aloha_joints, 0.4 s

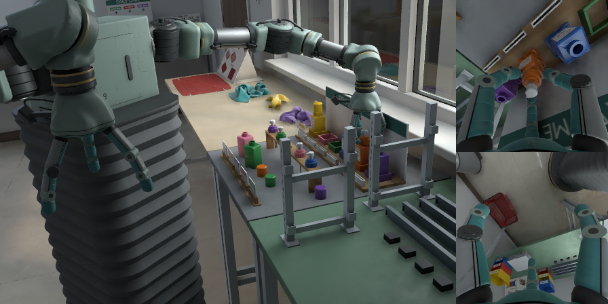R joints 99 55 -81 112 -125 130 102, 437 -284 334, 0 0 -100, 0 100 0, 142, tips 0 -82 147, 71 41 147, -71 41 147. L joints 77 69 -95 58 -110 87 100, 452 631 104, 0 0 -100, -73 69 0, 42, tips 0 29 146, 25 -15 147, -25 -15 146. Torso joints 426. Base. Camera 1024 -613 620, -63 68 -37, 76 65 -9
[1.347, 1.207, -1.658, 1.018, -1.926, 1.518, 1.745, 0.30, 0.000, 0.029, 0.146, 0.025, -0.015, 0.147, -0.025, -0.015, 0.146, 1.736, 0.968, -1.411, 1.963, -2.187, 2.268, 1.778, 1.00, 0.000, -0.082, 0.147, 0.071, 0.041, 0.147, -0.071, 0.041, 0.147, 0.426, 0.000, 0.000, 0.000]

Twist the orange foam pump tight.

[1.342, 1.207, -1.656, 1.017, -1.923, 1.512, 1.743, 0.24, 0.000, 0.024, 0.146, 0.021, -0.013, 0.147, -0.021, -0.013, 0.146, 1.736, 0.967, -1.412, 1.962, -2.187, 2.267, 1.778, 1.00, 0.000, -0.082, 0.147, 0.071, 0.041, 0.147, -0.071, 0.041, 0.147, 0.426, 0.000, 0.000, 0.000]
